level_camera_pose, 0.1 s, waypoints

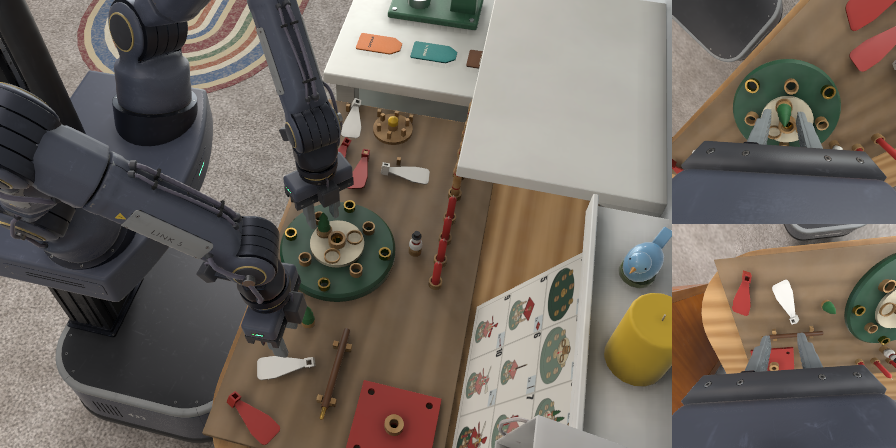R -102 951 485, 11 99 -3, 25 0 97, 38. L -51 1016 760, 3 100 -3, 87 -1 49, 36. Base. Camera 1106, -2 81 59, 100 3 0
R474738371511599497525500597038 L487754440503600497587499549036 B500500500

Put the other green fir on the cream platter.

R478745388503600500525500597038 L491742449504600497581498559036 B500499499
